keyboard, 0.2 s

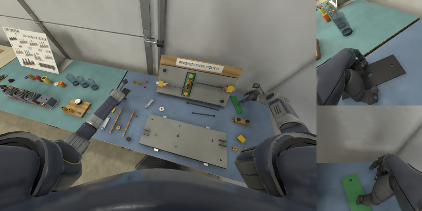R 616 647 433, -24 94 24, 71 0 71, 48, tips 15 3 124, 15 90 125, 6 44 74, -10 40 66, -21 39 59. L -288 686 476, 17 94 29, 87 -1 -49, 38, tips 16 -10 114, 15 -82 114, 6 -44 75, -10 -40 66, -21 -39 60. Base. Head 0 60. Camera 692, 0 87 50, 100 0 0

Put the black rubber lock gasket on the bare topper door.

L> a1 f3 x6 thumb 1 -3 -3 index 0 -1 1
